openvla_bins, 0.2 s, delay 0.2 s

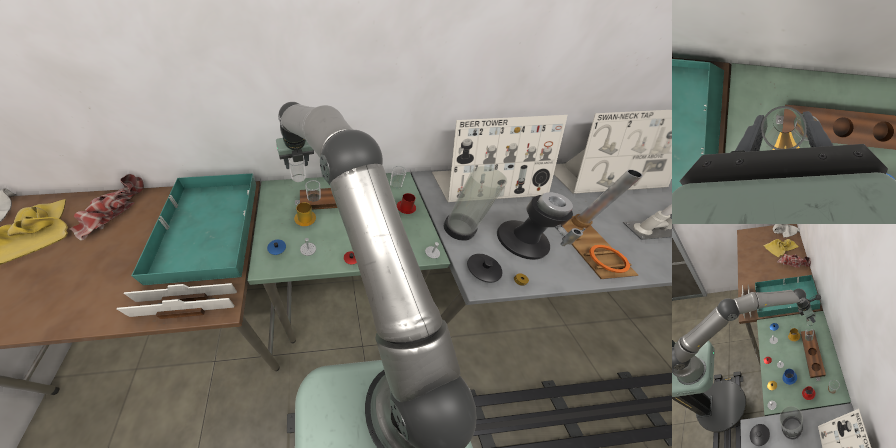R -138 -212 902, -10 33 94, 96 -21 18, 54. Base. Camera 724, 0 -65 -76

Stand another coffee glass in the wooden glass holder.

165 132 134 128 133 134 103 128 128 128
